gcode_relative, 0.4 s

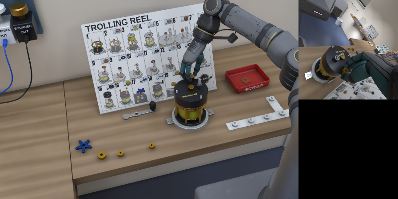R 535 74 963, 1 0 -100, -45 90 0, 14, tips 13 27 105, 20 54 105, 6 53 105. Base. Camera -220 350 1658, 70 -13 -70, -23 -97 -6

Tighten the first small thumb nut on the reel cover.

G91 G1 X0.0 Y0.1 Z0.0 A0.1 B-0.3 C1.6 S0.0
M100 (thumb) 0.9 11.0 -4.7
M100 (index) -1.0 -3.7 -1.9
M100 (middle) -1.0 -4.3 -2.8
